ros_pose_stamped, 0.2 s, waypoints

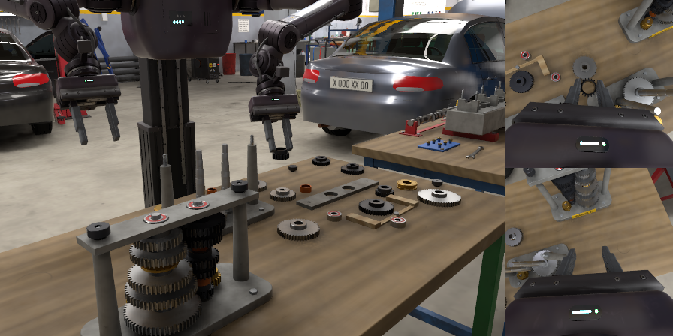R 456 -353 244, 57 0 -82, 0 -100 0, 50. L 504 38 179, 54 -17 -82, -30 -95 -1, 29. Base. Camera 1357 -560 439, -82 50 -29, 52 85 -1
right_pose: {position: {x: 0.4556, y: -0.3526, z: 0.2440}, orientation: {x: 0.955, y: -0.001, z: 0.296, w: 0.001}}
right_gripper: {position: 0.0499}
left_pose: {position: {x: 0.5044, y: 0.0378, z: 0.1789}, orientation: {x: 0.944, y: -0.146, z: 0.293, w: 0.042}}
left_gripper: {position: 0.0295}
base: {forward: 0.0000, left: 0.0000, turn_left: 0.000}

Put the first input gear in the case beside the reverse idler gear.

right_pose: {position: {x: 0.4556, y: -0.3518, z: 0.2444}, orientation: {x: 0.955, y: -0.003, z: 0.297, w: 0.000}}
left_pose: {position: {x: 0.4568, y: -0.0386, z: 0.2121}, orientation: {x: 0.950, y: -0.113, z: 0.291, w: 0.032}}
left_gripper: {position: 0.0000}
base: {forward: -0.0001, left: 0.0002, turn_left: 0.000}
